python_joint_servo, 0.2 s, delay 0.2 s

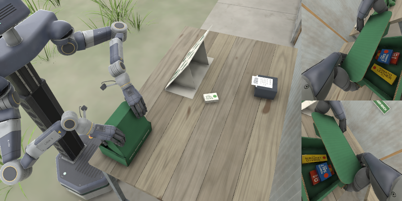R joints 47 55 -81 113 32 -70 26, 504 -93 989, 21 -2 -98, 85 49 18, 69, tips 14 4 124, 21 88 125, 4 88 125, -12 89 122, -27 90 109. L joints 51 80 -97 108 50 -46 31, 518 103 988, 21 -2 -98, -77 61 -18, 67, tips 13 -5 124, 21 -88 125, 4 -88 125, -13 -89 121, -28 -90 109. Torso joints 617. Base. Camera 968 -483 1922, -34 55 -76, 90 43 -9
right.servo_j([0.818, 0.954, -1.408, 1.967, 0.564, -1.226, 0.445])
right.gripper.move(0.069)
right.move_thumb(0.014, 0.004, 0.124)
right.move_index(0.021, 0.088, 0.125)
right.move_middle(0.004, 0.088, 0.125)
right.move_ring(-0.012, 0.089, 0.122)
right.move_little(-0.027, 0.090, 0.109)
left.servo_j([0.889, 1.389, -1.690, 1.887, 0.867, -0.806, 0.533])
left.gripper.move(0.067)
left.move_thumb(0.013, -0.005, 0.124)
left.move_index(0.021, -0.088, 0.125)
left.move_middle(0.004, -0.088, 0.125)
left.move_ring(-0.013, -0.089, 0.121)
left.move_little(-0.028, -0.090, 0.109)
torso.move(0.617)
base.move(0.000, 0.000, 0.000)

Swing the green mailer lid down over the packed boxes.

right.servo_j([1.115, 0.705, -1.803, 2.106, -0.014, -0.989, 0.494])
right.gripper.move(0.067)
right.move_thumb(0.018, 0.007, 0.124)
right.move_ring(-0.012, 0.088, 0.122)
right.move_little(-0.027, 0.091, 0.109)
left.servo_j([1.116, 1.053, -1.872, 2.046, 0.181, -0.714, 0.634])
left.move_thumb(0.018, -0.006, 0.125)
left.move_ring(-0.013, -0.088, 0.121)
torso.move(0.619)
